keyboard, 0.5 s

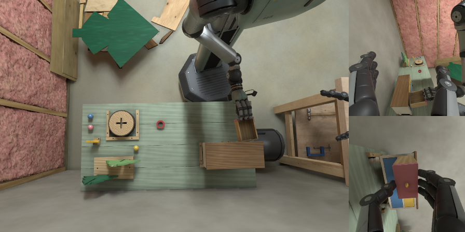R 358 1042 99, 16 -3 -99, 0 -100 3, 43, tips 0 -31 144, 23 30 146, 0 30 146, -23 30 146. L 509 632 74, -99 7 -13, -10 32 94, 126, tips 0 76 145, 23 -74 147, 0 -74 147, -23 -74 147. Base. Camera 1190, 0 99 10, 100 0 0

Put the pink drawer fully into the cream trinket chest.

R> d6 s11 e5 x15
